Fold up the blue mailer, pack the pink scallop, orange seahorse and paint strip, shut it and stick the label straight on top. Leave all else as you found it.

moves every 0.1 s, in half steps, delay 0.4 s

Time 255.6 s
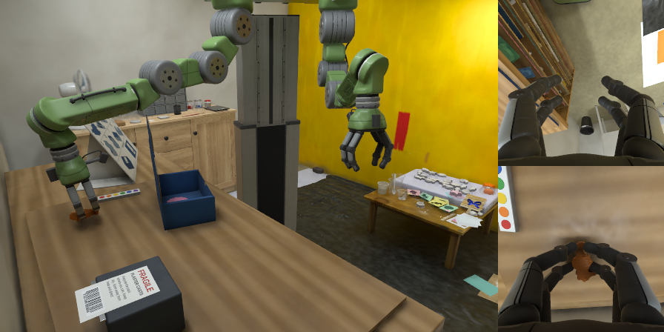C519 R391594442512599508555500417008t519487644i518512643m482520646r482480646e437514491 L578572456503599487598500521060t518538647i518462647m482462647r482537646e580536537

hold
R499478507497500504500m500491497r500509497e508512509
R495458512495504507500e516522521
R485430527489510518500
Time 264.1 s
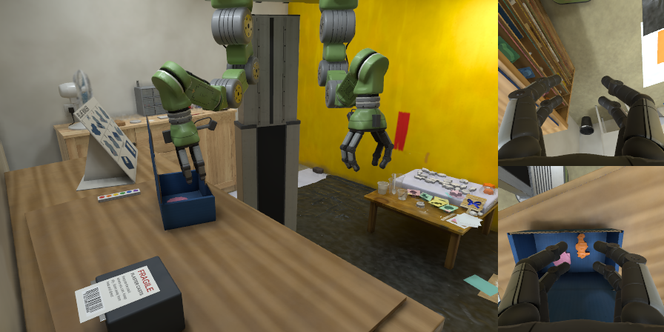C519 R460577457513599505534500406038t519473647i518527646m482527646r482473646e480531524 L578572456503599487598500521060t518538647i518462647m482462647r482537646e580535537

R518496483499510498500t500490499i500510500m500510500r500490500 L522498511
R537496463498522497500t500491500 L545500518
R555494443497534495500e503498469 L569500525
R570492428496542493500e505498460 L577500526
R576492423496546493500e509496458 L560500521
R578492422494548494500e510494457 L535498513
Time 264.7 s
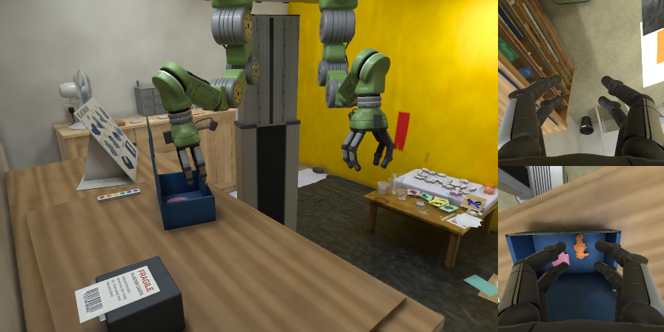C519 R461577455514599504531500405046t519468646i518531647m482531646r482469646e480531523 L579571457503599487598500521060t518538647i518462647m482462647r482537646e580535538

R578492422494548494500e513496458 L514500508e503500501
R577490420493548492500e509496474 Le502500499
R577492420493548492500 L499498503
R577492420495548491500
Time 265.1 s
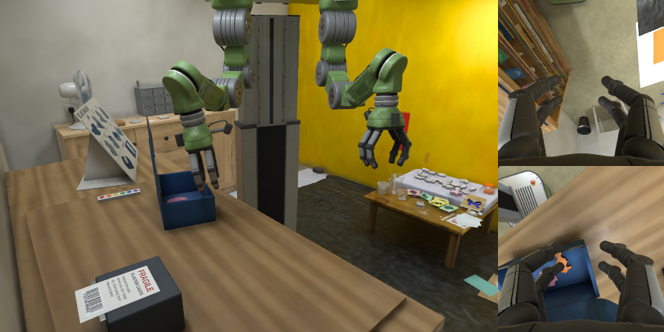C519 R474576441518598499504498400057t519463647i518537646m482537646r482464646e481530515 L593572461502599487598501521060t518538647i518462647m482462647r482537646e584537541

R577490420495546491500
R577492420493546492500
R578492422493548492500
R578492422493548492500
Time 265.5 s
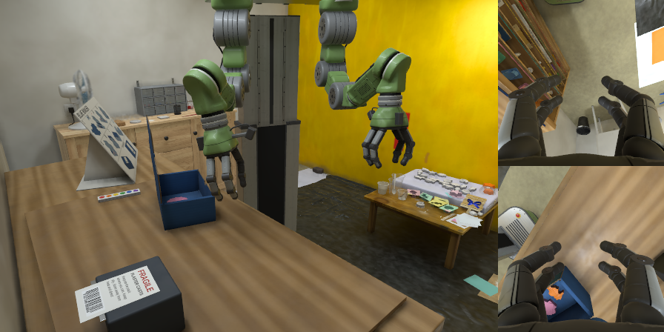C519 R490575424520597489471496404057t519463647i518537646m482537646r482464646e484528507 L594572462503599487598500521060t518538647i518462647m482462647r482537646e585537542

R578490422494548494500
R577490420494548494500
R577490420493548492500
R578492422493548492500
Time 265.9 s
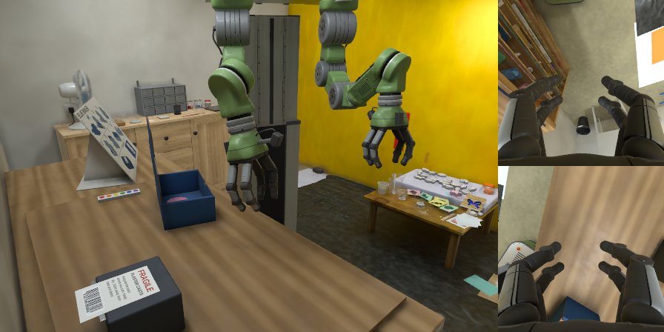C519 R505573407520596481441496419057t519463647i518537646m482537646r482464646e489524496 L594572461503599487598500521060t518538647i518462647m482462647r482537646e585537542

R576492423493546492500
R566492433493540495500
R547492453494530497500
R526494474496518497500
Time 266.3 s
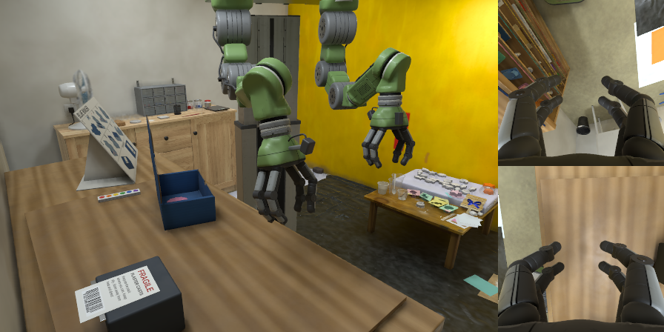C519 R521572390516595472418498443057t519463647i518537646m482537646r482464646e497518484 L594572461503599487598500521060t518538647i518462647m482462647r482537646e585537542

R508496491
hold
hold
hold
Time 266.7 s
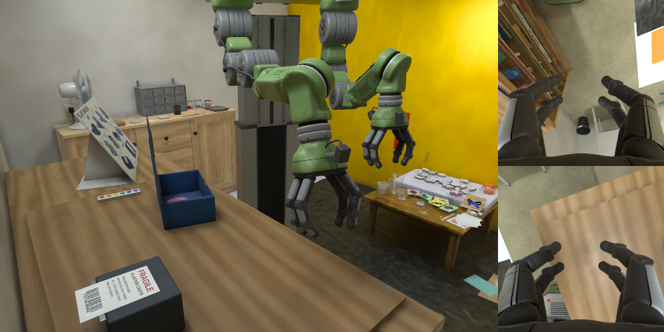C519 R534571376511593466405500468057t519463647i518537646m482537646r482464646e506508472 L595572461503599487598500521060t518538647i518462647m482462647r482537646e585537542

hold
hold
R500498504 L503500501
R498498505
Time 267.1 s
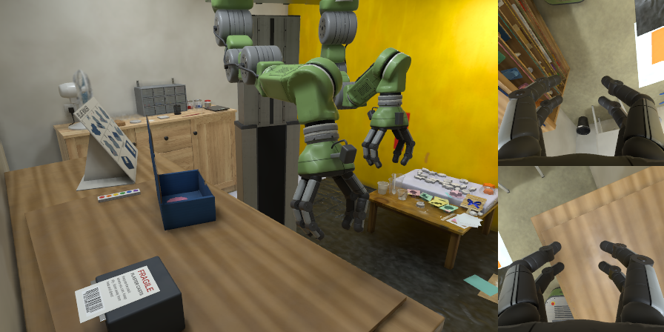C519 R535571374511593465404500471057t519463647i518537646m482537646r482464646e507507471 L594572462503599487598500521060t518538647i518462647m482462647r482537646e585537542

hold
hold
hold
hold
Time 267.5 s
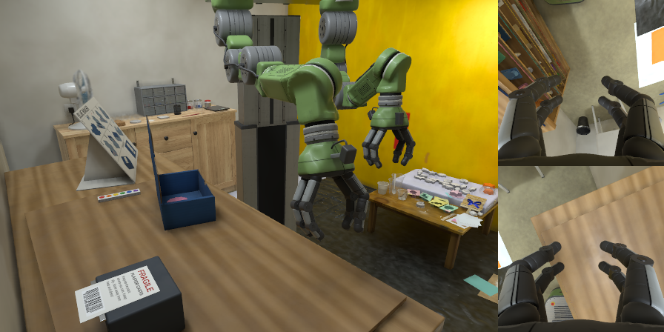C519 R535571374511593465404500471057t519463647i518537646m482537646r482464646e507507471 L595572461503599487598500521060t518538647i518462647m482462647r482537646e585537542

B501501496
B502504490
B504507481
B505509473
B507511465
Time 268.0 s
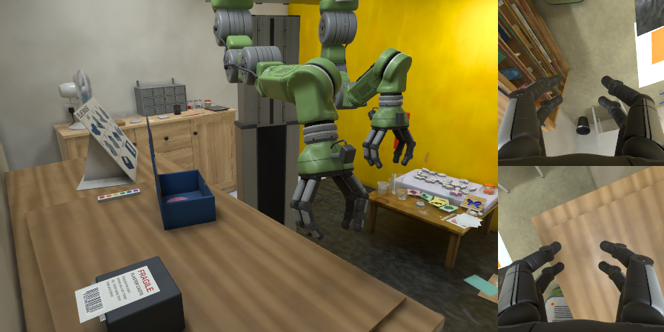C519 R535571374511593465404500471057t519463647i518537646m482537646r482464646e507507471 L595572461503599487598500521060t518538647i518462647m482462647r482537646e585537542

B509514459
B511517452
B512519445
B513521439
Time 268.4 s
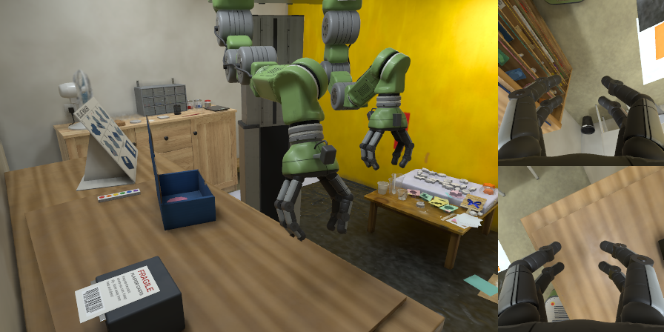C519 R526571373509593464403500477057t519463647i518537646m482537646r482464646e505507471 L591572457502599487599500515060t518538647i518462647m482462647r482537646e586537538

B515522433
B516524428
B517525423
B518527420
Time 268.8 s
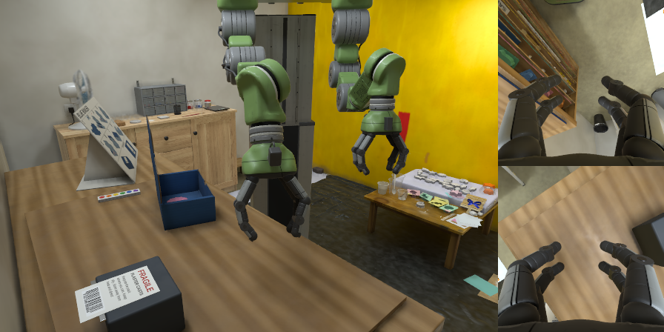C519 R505571373503593463400500491057t519463647i518537646m482537646r482464646e498507473 L581572447500599487600500501060t518538647i518462647m482462647r482537646e588537529

B519528417
B519528415
B520528412
B520529411
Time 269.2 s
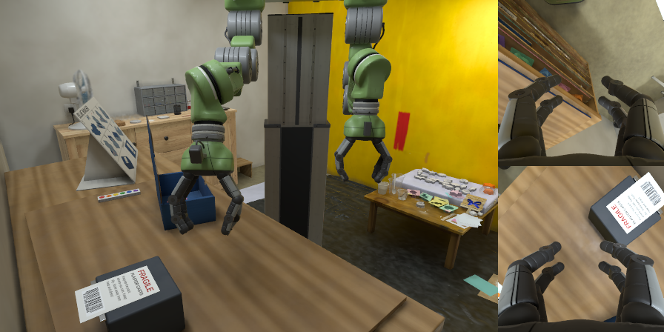C519 R475571379496593463401500512057t519463647i518537646m482537646r482464646e490507478 L565572435497599487598500480060t518538647i518462647m482462647r482537646e588537514

B520530411
B520529411
B520529413
B519528415
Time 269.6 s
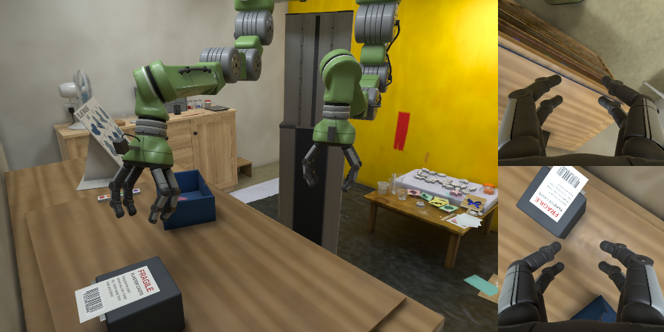C519 R442571393487593465407500536057t519463647i518537646m482537646r482464646e480507485 L543572425494599488590500457060t518538647i518462647m482462647r482537646e584537497

B518527418
L502498503 B518526421
B517525425
B516524428
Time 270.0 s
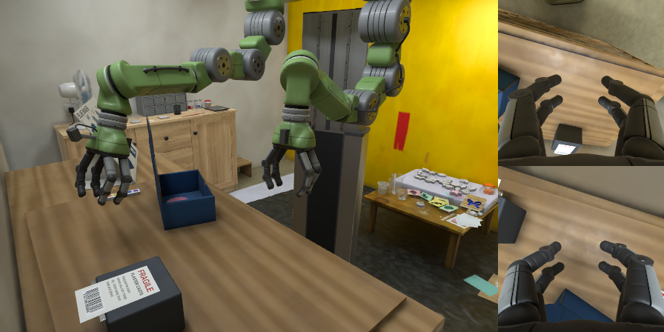C519 R413571415479593470418500558057t519463647i518537646m482537646r482464646e473507496 L518572421491599490577500436060t518538647i518462647m482462647r482537646e576537480

B514522434
B513520441
B511518447
B510516453
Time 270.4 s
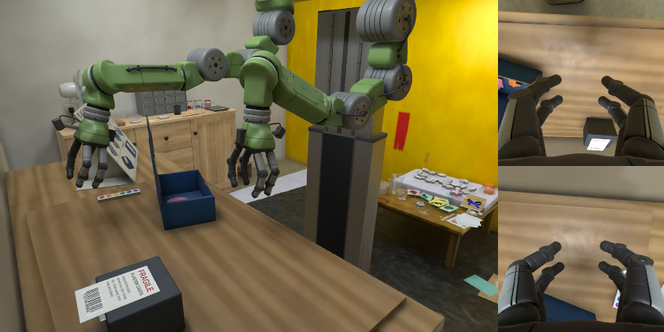C519 R392571441472593475433500574057t519463647i518537646m482537646r482464646e468507506 L496572424489599492560500420060t518538647i518462647m482462647r482537646e566537468

B508513460
B507511468
B505508475
B504506483
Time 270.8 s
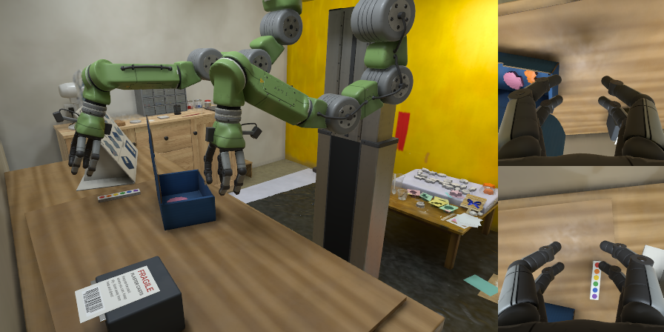C519 R381571463469593480447500585057t519463647i518537646m482537646r482464646e467507514 L481572428488599494546500411060t518538647i518462647m482462647r482537646e556537460

B502503491
hold
hold
hold
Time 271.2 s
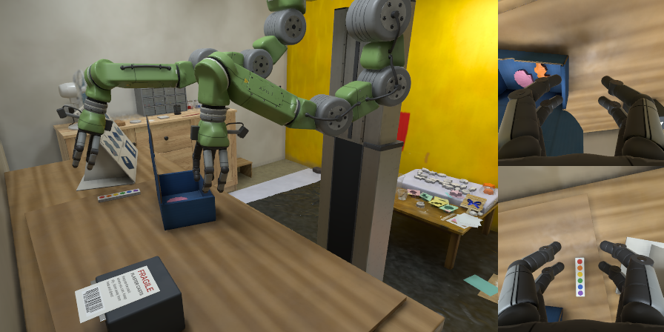C519 R376571475467593483454500589057t519463647i518537646m482537646r482464646e467507519 L473572432488599495538500408060t518538647i518462647m482462647r482537646e550537456

R504504503 L503504501
R503516501e496516497 L502518499e495518498
R503530501e496530497 L502530499e495532498
R503532501e497532499 L501532502e495534498
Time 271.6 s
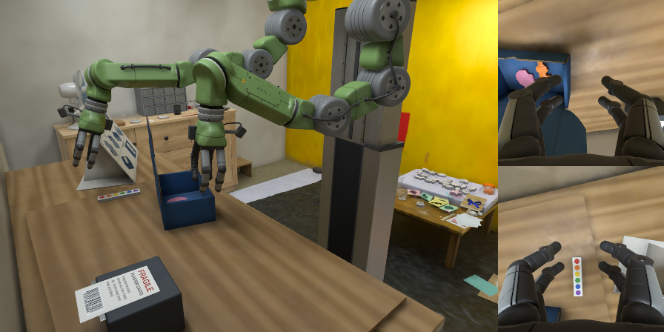C519 R376571476467593483455500589057t519463647i518537646m482537646r482464646e467507520 L472572432488599495538500407060t518538647i518462647m482462647r482537646e549537456

R503516501e497518499 L501518502e497520499
hold
hold
hold
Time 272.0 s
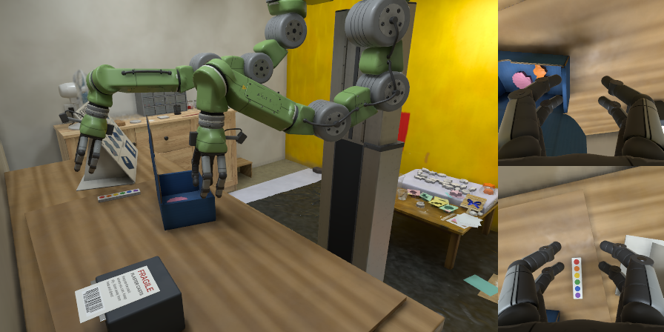C519 R376576476467593483455500589057t519463647i518537646m482537646r482464646e467510520 L472576432488599495538500407060t518538647i518462647m482462647r482537646e549541456

hold
R504500500
R514508504e509522504
R531518510
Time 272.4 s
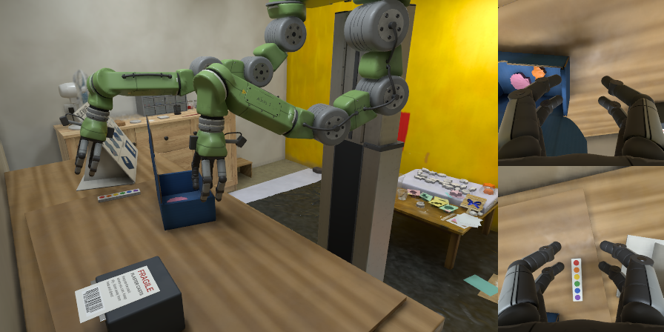C519 R376577476467593483455500589057t519463647i518537646m482537646r482464646e467513520 L472578432487599495538500407060t518538647i518462647m482462647r482537646e550543456

R555532517 L503498501
R572540521500498500500
R566540520500498500500
R546526513
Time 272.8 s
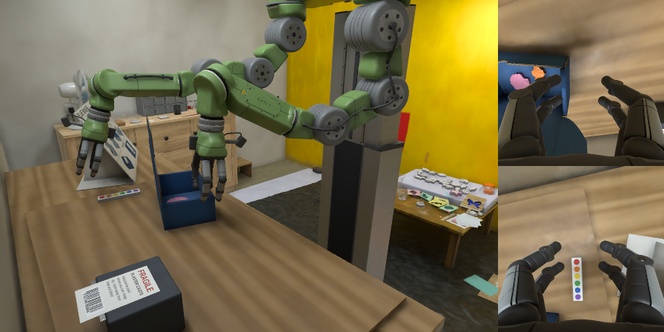C519 R377578476467593483455500589057t519463647i518537646m482537646r482464646e467515520 L472578432488599495538500407060t518538647i518462647m482462647r482537646e549543456

R522512506
R508506502
hold
hold
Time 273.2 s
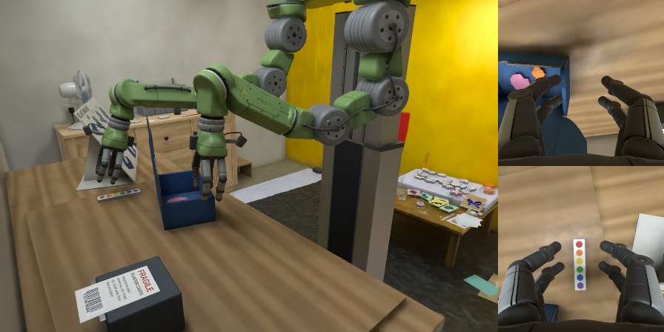C519 R390585480467593483454500589057t519463647i518537646m482537646r482464646e479527525 L472578432487599495538500407060t518538647i518462647m482462647r482537646e549544456

hold
hold
R504496503
hold
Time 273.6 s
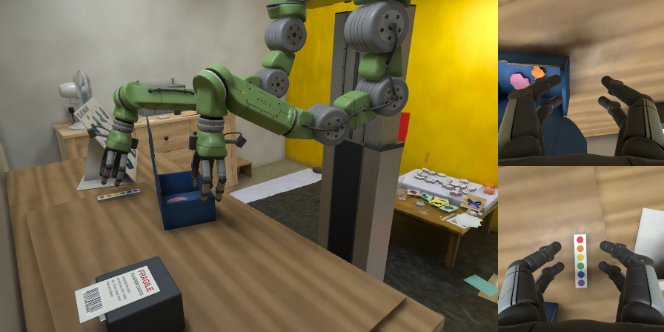C519 R391587480467593483454500589057t519463647i518537646m482537646r482464646e481529526 L472578432488599495538500407060t518538647i518462647m482462647r482537646e549544456

hold
hold
R504512500t500506500i500495500m500495500r500505500
R506528499t500511500i500489500m500489500r500511500
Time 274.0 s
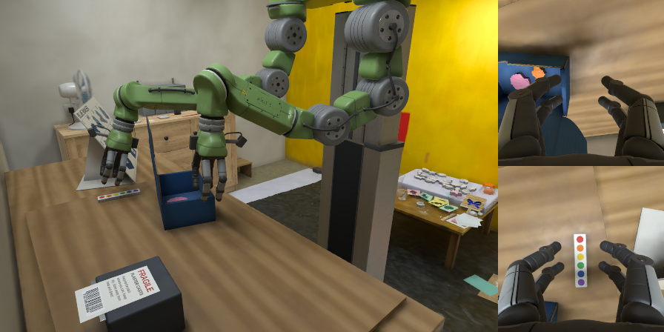C519 R391586480467593483454500589057t519463647i518537646m482537646r482464646e481529526 L472578432487599495538500407060t518538647i518462647m482462647r482537646e549544456

R507548501t500512500i500488500m500488500r500512500
R506554499t500513500i500488500m500488500r500512500
R506550499t500512500i500488500m500488500r500512500
R503534498t500503499i500497499m500497499r500503499
R503518501t500507497i500490497m500490497r500510497
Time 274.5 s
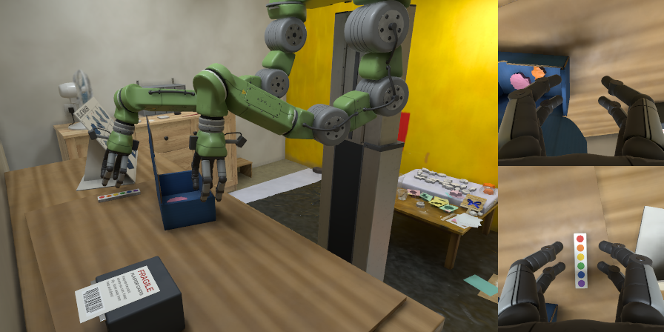C519 R392589480467593483454500589049t519468647i518533647m482533646r482467646e482530526 L472578432488599495538500407060t518538647i518462647m482462647r482537646e549544456

Rt500510496i500485495m500484495r500515495
Rt500513496i500482494m500481494r500519494
Ri500488496
Rt500503499
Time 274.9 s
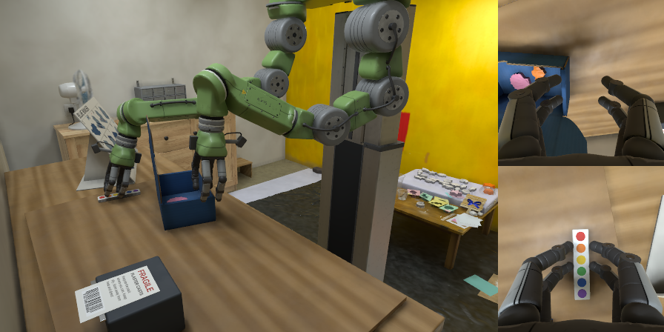C519 R392599480467593483454500589022t519482647i518520646m482521647r482480647e482533526 L472578432488599495538500407060t518538647i518462647m482462647r482537646e549544456

Rt500499501i500501501m500486496r500514496
Rt500492503i500510504m500496499r500504499
hold
Rt500499500i500502500m500489497r500510497
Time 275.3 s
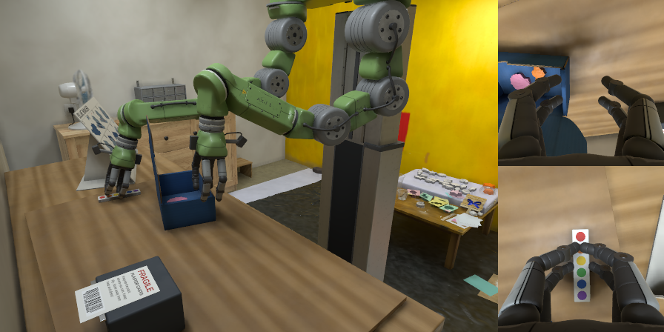C519 R392600480467593483454500589000t519492643i518505641m482520646r482481646e482533526 L472578432487599495538500407060t518538647i518462647m482462647r482537646e549544456

Rt500507497i500491496m500483494r500517494
Rt500508496i500489495m500482493r500518493
R503502501
R503490501t500502499i500497499m500482494r500518494
R503476501t500495502i500506503m500491498r500509498
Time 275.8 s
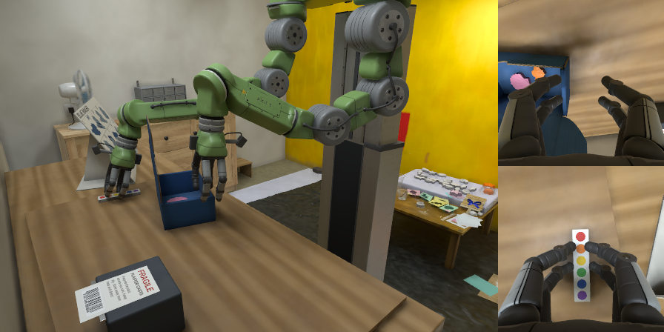C519 R392600480467593483454500589011t519486645i518513645m482520646r482480646e482533526 L472578432487599495538500407060t518538647i518462647m482462647r482537646e549544456

R501464502t500492503i500510504m500496499r500504499
R503464501t500495502i500507502m500493498r500507498
R503476501t500503499i500497498m500486495r500514495
R503490501t500508497i500490495m500481493r500519493
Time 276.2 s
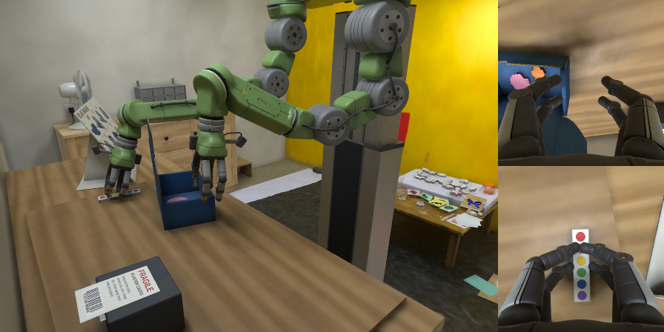C519 R392599480467593483454500589000t519492642i518505641m482519646r482481646e482533526 L472578432488599495538500407060t518538647i518462647m482462647r482537646e549544456

Ri500490496r500518493
Ri500495498
hold
Rt500496502i500506503m500491498r500509498
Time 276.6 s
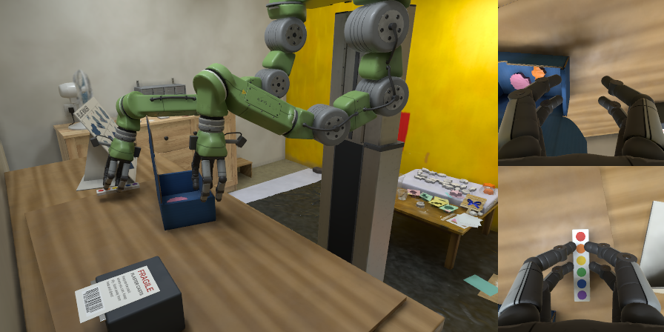C519 R392593480467593483454500589009t519487645i518512644m482520646r482480646e482531526 L472578432488599495538500407060t518538647i518462647m482462647r482537646e549544456

R504488503498500501500t500493503i500510504m500496499r500504499
R506474506497500502500
R509452520491504505500t499500500i500501500m500489496r500511496
R515430542483506507500t500507497i500490496m500482493r500518493
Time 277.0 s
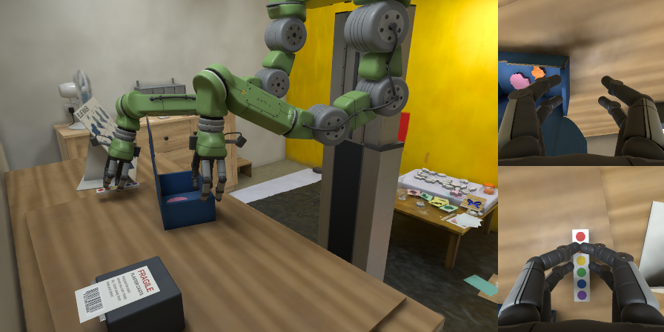C519 R392593480467593483454500589000t519492643i518505641m482519646r482481646e482531526 L472578432488599495538500407060t518538647i518462647m482462647r482537646e549544456

R522416559477508508500t500508496i500488495m500481493r500519493
R528412567474508508500r500518493e550514552
R534414568478510506500t500502499i500497498e547510547
R540418567482508501500t500495502i500506502m500491497r500509497
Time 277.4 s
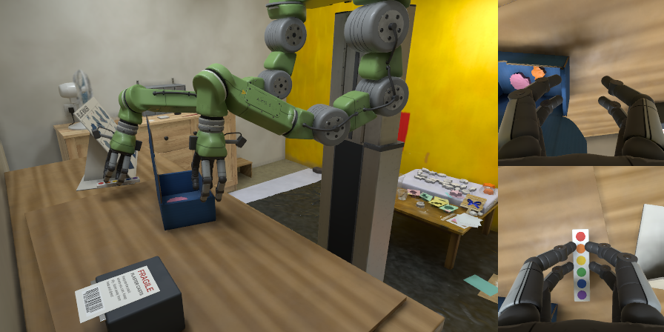C519 R393587482464591479456503590009t518487645i518513644m482520646r482480646e484531528 L472578432488599495538500407060t518538647i518462647m482462647r482537646e549544456

R548424565489506497500t500493503i500511504m500496499r500504499
R558434566498504492500t500495502i500507503m500493498r500507498e532490528
R568446567504500486500t500503499i500497499m500486495r500514495e528498521
R578462569509494483500t500508497i500489496m500481493r500519493e520506519 Le497500499
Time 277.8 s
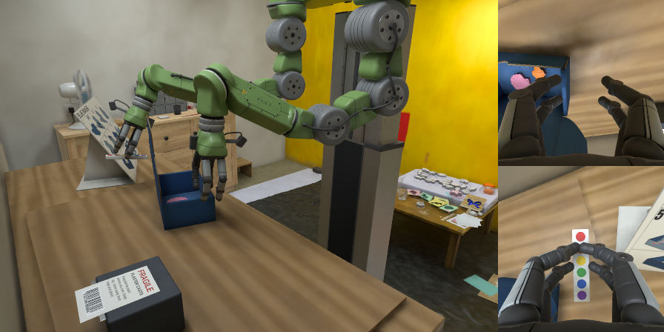C519 R399569495458585467461515591000t519492642i518505641m482519646r482481646e495534539 L472578432488599495538500407060t518538647i518462647m482462647r482537646e549544456

R587480561513486479500r500518493
R595496545518480479500i500494498
R593508510519474480500t500499500i500501500m500486495r500514495
R585518464516470484500t500492503i500510504m500496499r500504499
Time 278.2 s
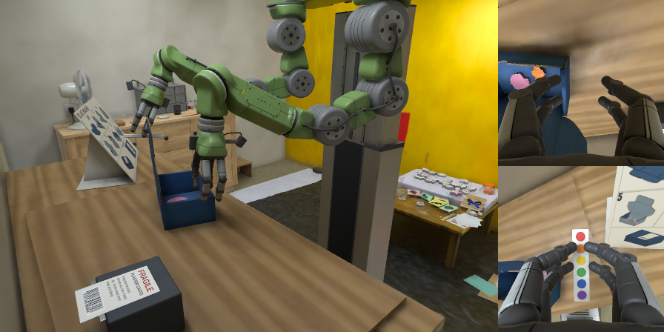C519 R411557509462586467463519591005t519489644i518510643m482520646r482480646e503533545 L472578432488599495538500407060t518538647i518462647m482462647r482537646e549544456

R574524428513466486500
R567530412512464489500t500499501i500502501m500489497r500511497
R562532410509462492500t500507497i500491496m500482494r500518494
R562534410507458496500t500508496i500489495m500481493r500519493
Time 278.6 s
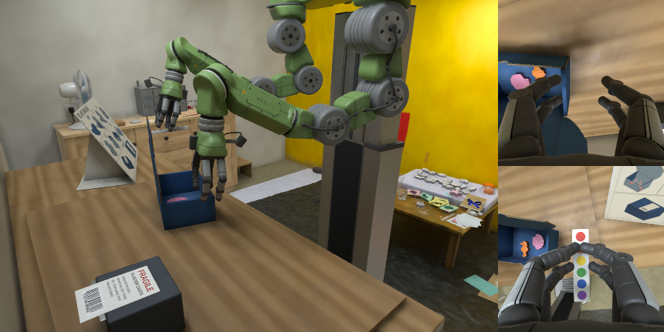C519 R430556515477593472452514587000t519491643i518506642m482519646r482481646e511532547 L472578432488599495538500407060t518538647i518462647m482462647r482537646e549544456

R559536414503452501500m500482493r500518493
R557540413500444504500t500502499
R549540415497438506500t500496502i500506502m500491497r500509497
R539538418493434508500t500493503i500510504m500496499r500504499
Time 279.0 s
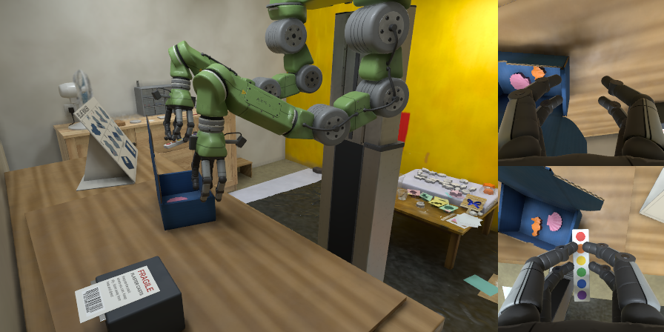C519 R443563497490597476433511573001t519491643i518508642m482519646r482481646e513532543 L472578432488599495538500407060t518538647i518462647m482462647r482537646e549544456

R525534426492434509500t500493503i500510504
R512528431490432510500t499500500i500500501m500489496r500511496
R499520436487432510500t500507497i500490496m500482493r500518493
R484512440485432506500t500508497i500488495m500481493r500519493
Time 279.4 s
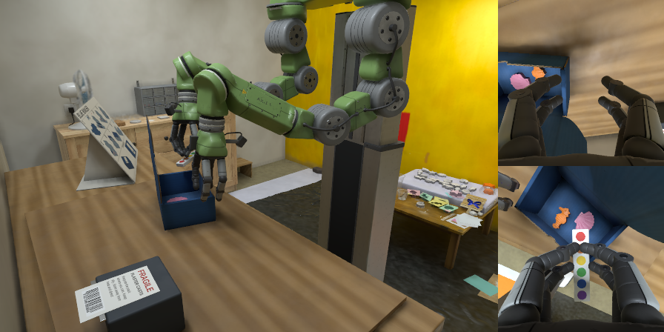C519 R453571479497596474409508541001t519490643i518507642m482520646r482480646e514536539 L472578432487599495538500407060t518538647i518462647m482462647r482537646e549544456

R479504450489442504500i500492496r500518493
R479500463490458503500
R486500480494474501500t500496502i500506503m500491498r500509498
R496498493t500493503i500511504m500496499r500504499
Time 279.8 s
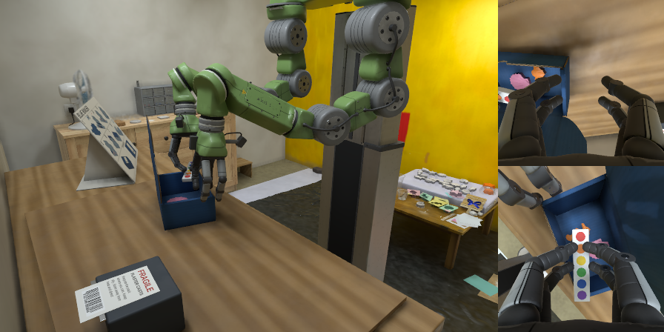C519 R455576465505594468400503494001t518490643i518508643m482519646r482481646e510540533 L472578432487599495538500407060t518538647i518462647m482462647r482537646e549544456

R500496500498498501500
Rt500500499i500500499m500489496r500511496
Rt500507496i500489495m500482493r500518493
Rt500508496i500488495m500481493r500519493
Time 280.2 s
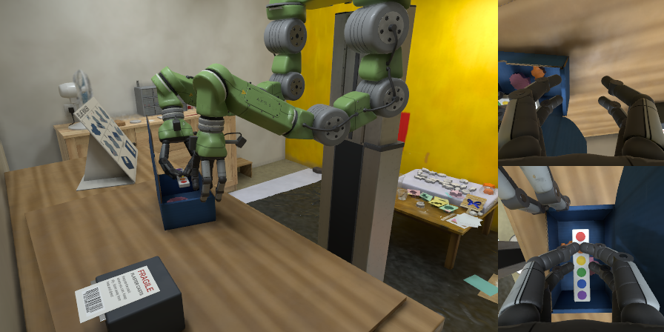C519 R451577458513593465406501466001t518490644i518507643m482520646r482480646e502538527 L472578432488599495538500407060t518538647i518462647m482462647r482537646e549544456

Rt500505498i500492497
R500502500t500502500i500497499
Rt500496503i500506503m500491498r500509498
R501500502t500493503i500510504m500496499r500504499
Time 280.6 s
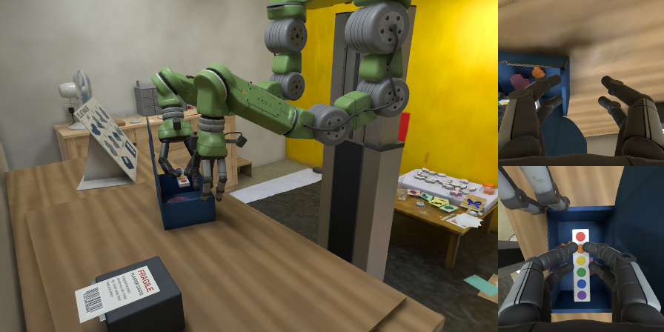C519 R451577458513593465406500466001t518490643i518508642m482519646r482481646e502538527 L472578432487599495538500407060t518538647i518462647m482462647r482537646e549544456

Rt500495502i500507503m500493498r500507498
Rt500502499i500497499m500486495r500514495
R501502502t500508497i500490496m500481493r500519493
R501514502t500507497i500490495
